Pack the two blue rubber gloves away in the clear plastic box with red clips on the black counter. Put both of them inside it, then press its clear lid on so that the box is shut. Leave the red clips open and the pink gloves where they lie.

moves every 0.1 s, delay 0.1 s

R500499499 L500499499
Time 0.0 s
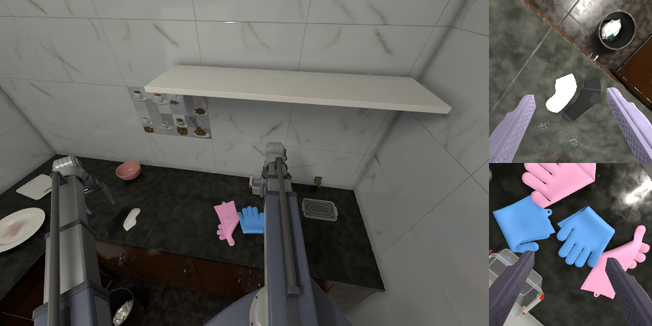C543 R530679396500600500419500442080e529617371 L346679374500600500419500442080e360617353

R497499500501502501500 L504499493501500501500
R492499501503505501500 L511499484503500502500
R486498503506508502500 L520498472505500504500
R482498503507511503500 L526498463507500505500
R480497504508513504500 L529497458508500505500
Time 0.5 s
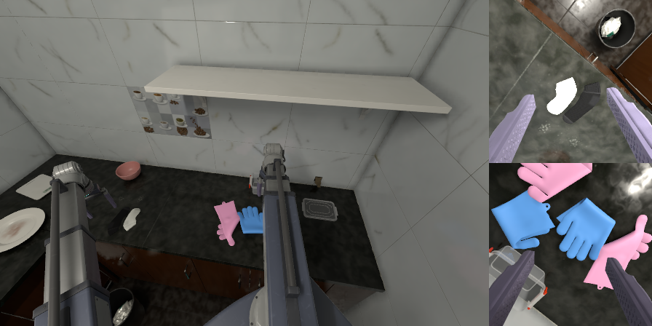C543 R526679397498600506413501450080e526617368 L353679365495600506419499442080e370617340

R479497504509513504500 L529496457509500505500
R479496505509513503500 L530496457509500506500
R479496505509513503500 L530495458508500506500
R479495505509513504500 L530494458508500506500
R479494505509513504500 L530494458508500506500
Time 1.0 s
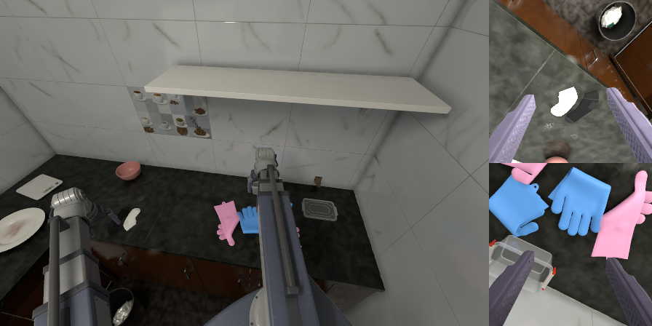C543 R516678400496598520405502469080e521617363 L366678346487597519419500442080e386617317

R481495504508512503500 L526494462507500505500
R485495503506509502500 L521495470506500504500
R491497502504505502500 L512496482
R496498501
L501499499
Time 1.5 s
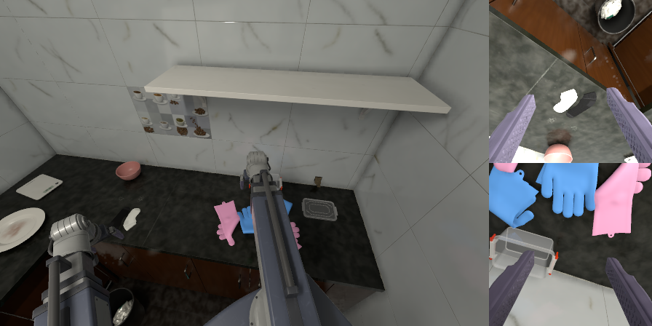C543 R509676401495595531401500484080e515617357 L376676332480594528419500442080e403617294

R500499500500500500500
R500499500
hold
R500502500 L499502500
R500506500e500507500 L499506500e500507500
R500511500e500512500 L500511500e500512499
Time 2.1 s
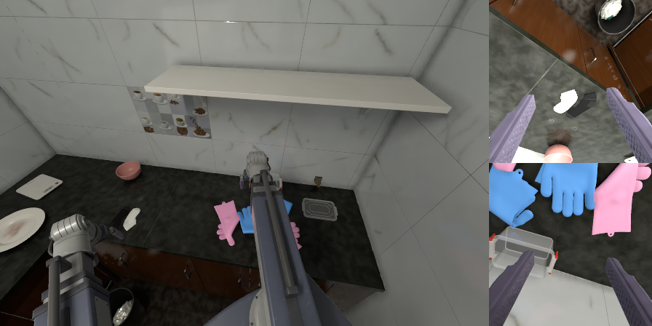C543 R509676402495595531401500484080e515616357 L376676332480594528419500442080e403616294

R500516499e500517500 L500516499e501517499
R500520499e500521500 L500520499e500521499
R500525500e500523502 L500525500e499523501
R499529500e499524504 L500528500e498524502
R499530500e499524504 L500529500e498524503
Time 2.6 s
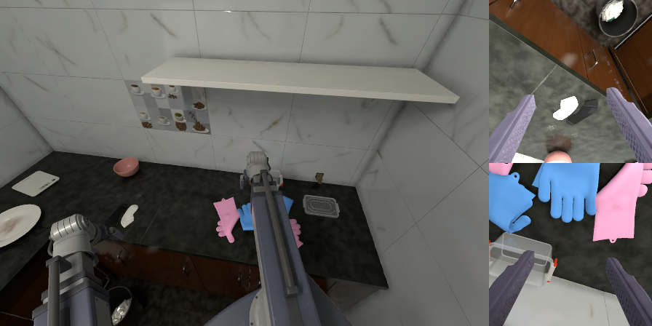C543 R509676401495595530401500484080e515615357 L376676332481594527419500442080e403615294

R500529500e500525502 L499529500e499525501
R500529500e500524501 L499529500e499524501
R500529500e500524501 L500528499e500524500
R500530500e500524501 L500530499e500524500
R500530499e500524501 L500529500e500524500
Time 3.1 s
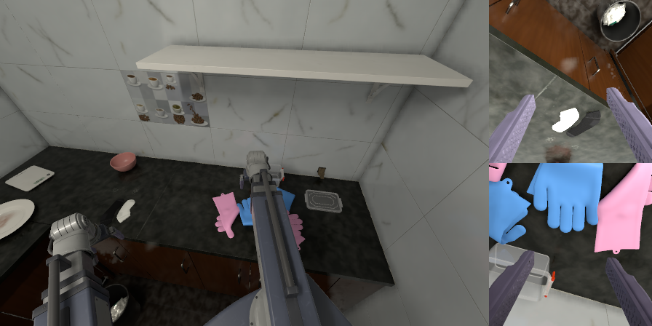C543 R509677402495595529401500484080e514617358 L376676331481595527419500442080e402617294

R500530499e500524500 L500529500e500524501
R500529500e500524500 L500529500e500524500
R500529500e500524501 L500529500e500524500
R500530500e500524501 L500529500e500524500
R499529500e500524501 L500529499e500524500
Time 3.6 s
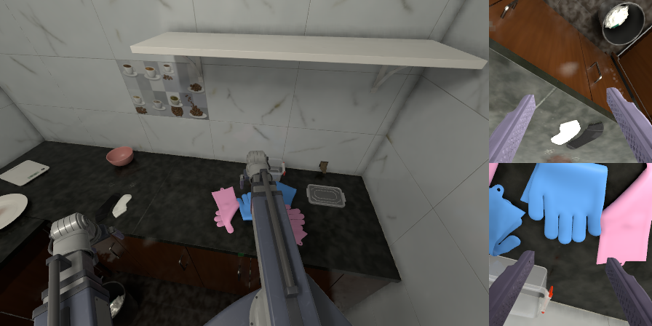C543 R509677401495595529401500484080e515615358 L376676332481595526419500442080e402615294

R499529500e500524500 L500529499e500524500
R500529499e500524500 L500529500e500524500
R500530499e500524501 L500529500e500524501
R500529500e500524500 L500529500e500524500
R500529500e500525501 L499529500e500525500
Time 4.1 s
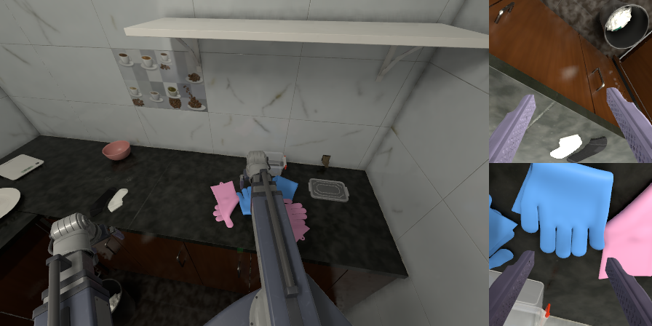C543 R509677401495595529401500484080e514617358 L376676332481595526419500442080e402617294

R500529500e500524501 L499529500e499524500
R500528500e500524500 L500528500e500524500
R500529500e500524501 L500529499e500524500
R500529500e500524501 L500529499e500524500
R500528499e500524500 L500527500e500524499
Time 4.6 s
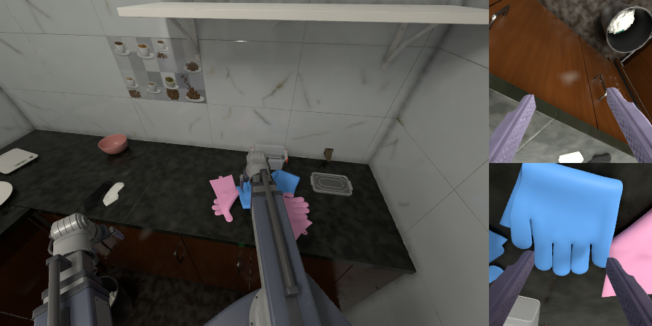C543 R509677401495595530401500484080e514615358 L376676332481595527419500442080e402615294

R500524499e500525497 L500524500e502525498
R500519500e500521497 L500519500e502521497
R500512500e500514499 L500512500e501514498
R499505500e500506500 L500505500e500506499
hold
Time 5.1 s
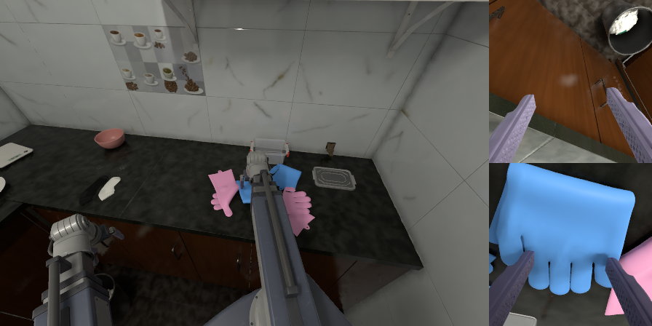C543 R509676401495595531401500484080e515616357 L376676332480594528419500442080e403616294

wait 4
R500500500 L499500500
R500501500 L499501500
R500503500 L500502500
R500503500 L500503500
R500504500 L500504500
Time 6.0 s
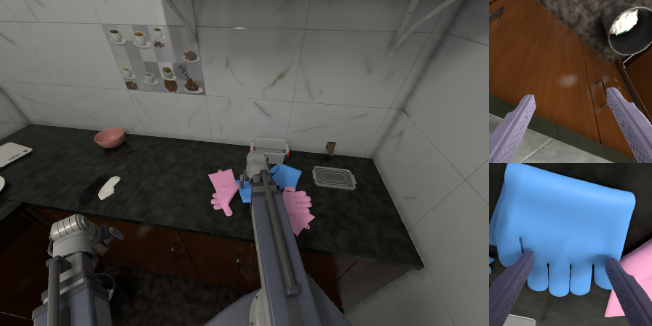C543 R509676401495595531401500484080e515617357 L376676332480594528419500442080e403617294

R500504500 L500504500
R500504499 L500504499
R500504499 L500504499
R500505500 L500505500
R500505500 L500505500
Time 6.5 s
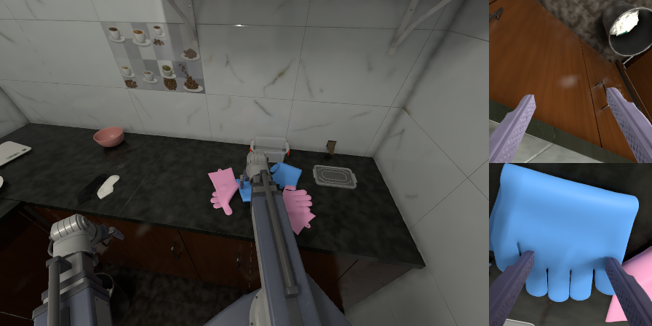C543 R509676401495595531401500484080e515617357 L376676331480594528419500442080e403617294

R500504500 L500504500
R500499500e500499500 L500499500e500499500
hold
hold
L500499500
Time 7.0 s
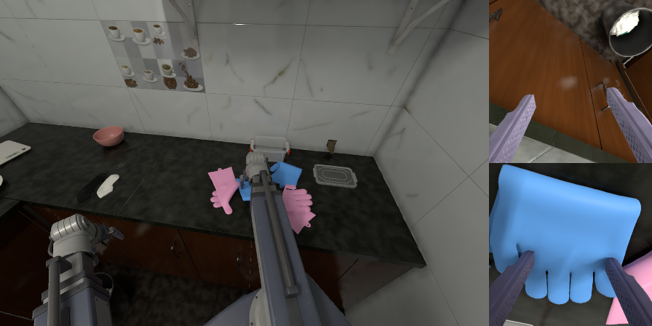C543 R509676401496595531401501484080e514617357 L376676332480594528419500442080e403617294

hold
R500499500500500501490
R500499500500500501490
R500499500499500501490
R500500500499500500500
R499499500499500500490
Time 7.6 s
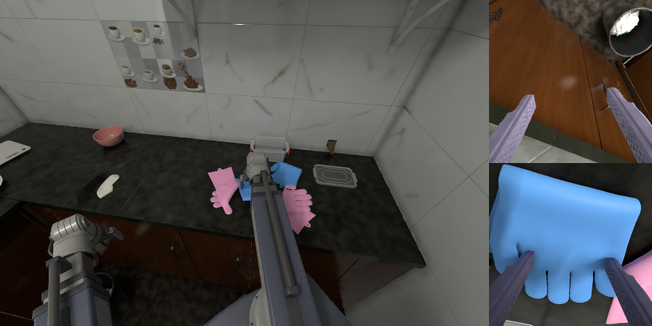C543 R509676401495595531401500484078e515617357 L376676332480594528419500442080e403617294

R498499500500500501490
R499499500500500501490
R499499500500500501490
R499499500499500501490
R499499500499500501490
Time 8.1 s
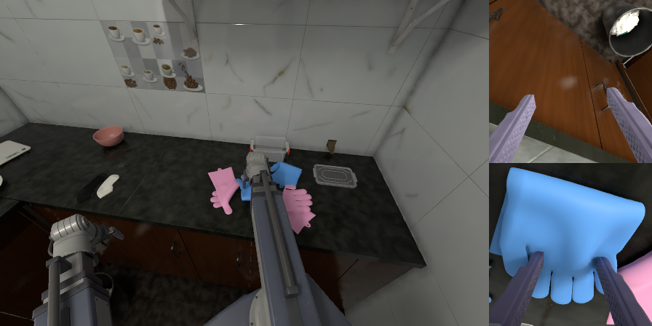C543 R509676401496595531401501484059e514617357 L376676332480594528419500442080e403617294

R499499500499500501490
R499499500500500500490
R499499500500500500490
R499499500500500501490
R499500500499500501490
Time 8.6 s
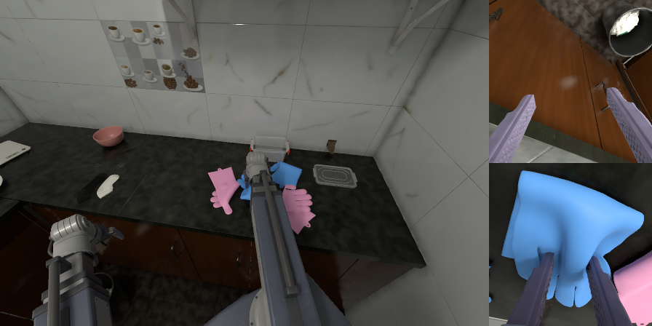C543 R509676401496595531401501484032e514617357 L376676332480594528419500442080e403617294

R499500500499500501490
R499499500499500500490
R499499500500500500490
R499499500500500500492
R500500500500500501493
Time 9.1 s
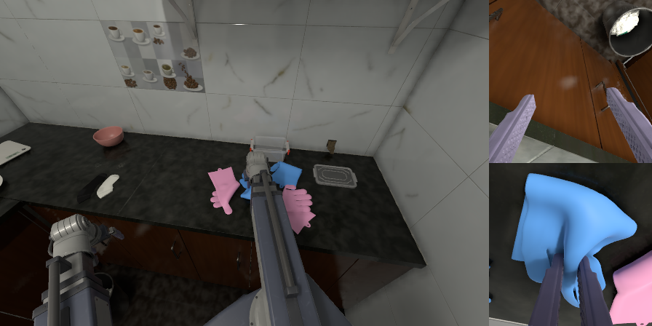C543 R509676402496595531401501484014e514617357 L376676332480594528419500442080e403617294

R500500500499500501494
R500500501500500500494
R499500500500500500494
hold
hold
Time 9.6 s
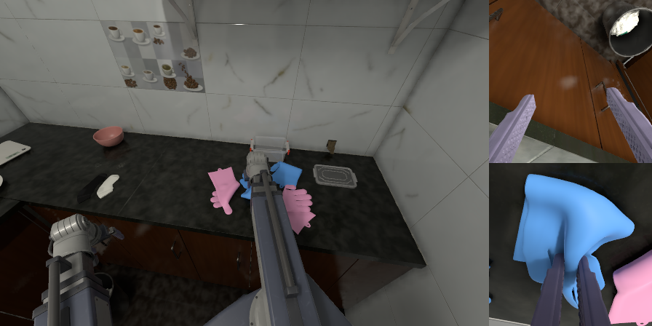C543 R509676401495595531401500485012e515617357 L376676332480594528419500442080e403617294

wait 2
R500499500 L500499500
R500495500e500495501 L500495500e500495500
R500488500e500488501 L500488500e500488500
R499480501e500481501 L500480500e500481500
R500473500e500477499 L500473500e501477499
R500467500e500475496 L499468500e502475497
R500467499e500475496 L499468500e502475497
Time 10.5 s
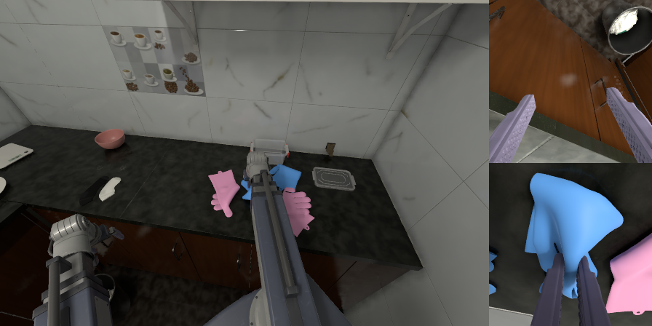C543 R509676402495595531401500485012e515617357 L376676332480594528419500442080e403617293

R500468500e500476498 L500469500e501476498
R499470500e500476500 L500470500e501476500
R500470500e500476501 L500470500e500476500
R500469500e500476499 L500470500e501476499
R500469500e500476499 L500470499e501476499
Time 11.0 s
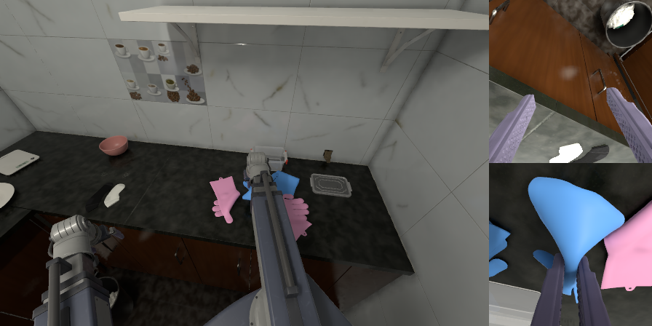C543 R509676401495594532401500484012e515617356 L376675332479593529419500442080e403617293

R500469499e500476499 L500469499e501476499
R499472499e499475501 L500472499e500475500
R500477500e499477504 L500477500e498477503
R500485500e499485504 L499486500e498485503
hold
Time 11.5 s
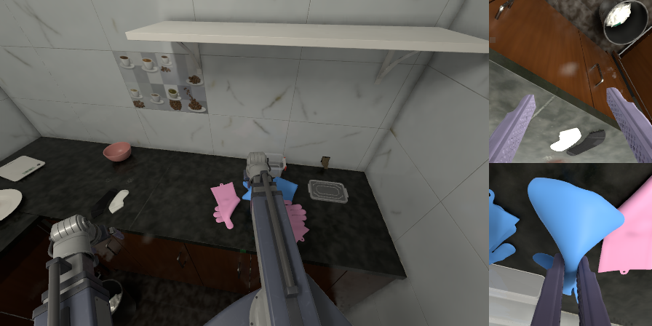C543 R509676401495595532401500485012e515617357 L376676332480594528419500442080e403617293

L500500500
hold
hold
hold
hold
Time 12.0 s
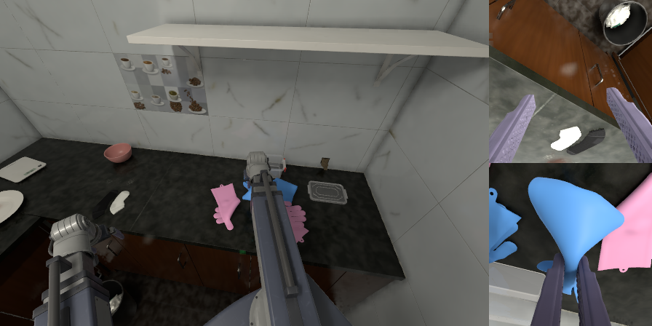C543 R509676401495595531401500485012e515617357 L376676332480594528419500442080e403617294

hold
hold
hold
hold
hold
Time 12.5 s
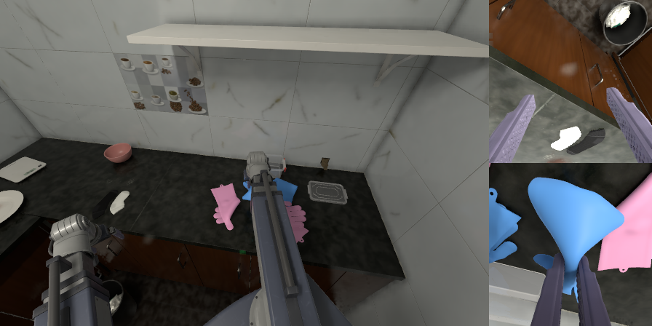C543 R509676401495595531401500485012e515617357 L376676332480594528419500442080e403617294

hold
hold
hold
hold
hold
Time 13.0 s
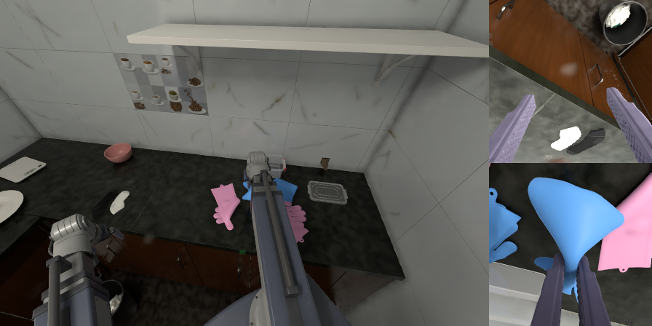C543 R509676401495595531401500485012e515617357 L376676332480594528419500442080e403617294

hold
hold
hold
hold
hold
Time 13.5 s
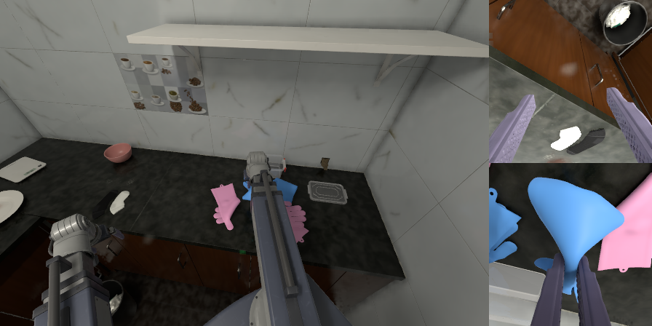C543 R509676401495595531401500485012e515617357 L376676332480594528419500442080e403617294

hold
R502499507500504500500
R506499514500510501500
R509499522501516502500
R511498525501519502500
